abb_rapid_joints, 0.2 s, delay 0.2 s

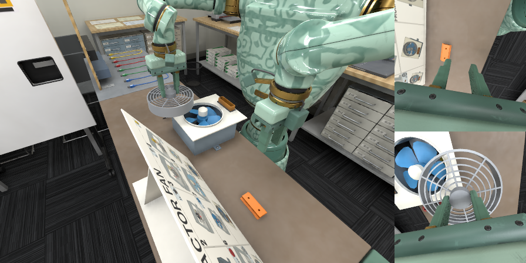R joints 102 40 -97 108 -120 102 -42, 463 -170 187, 0 0 -100, 97 -23 0, 38. L joints 120 41 -121 116 -104 82 -57, 431 185 183, 0 0 -100, -98 21 0, 36. Torso joints 324. Base. Camera 759 293 491, -50 -55 -67, -74 68 -1
T_ROB_R: MoveAbsJ [102.2,40.5,-97.4,107.6,-119.7,102.1,-41.9], vmax, fine, tool0;
T_ROB_R: g_MoveTo 38.3;
T_ROB_L: MoveAbsJ [120.4,41.1,-120.6,116.0,-104.1,82.1,-57.0], vmax, fine, tool0;
T_ROB_L: g_MoveTo 35.9;
Set_torso [324.5];
Set_base [0.0,0.0,0.0];

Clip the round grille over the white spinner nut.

T_ROB_R: MoveAbsJ [100.2,34.0,-94.9,119.5,-122.2,103.7,-23.6], vmax, fine, tool0;
T_ROB_R: g_MoveTo 28.5;
Set_base [-0.1,0.0,0.0];
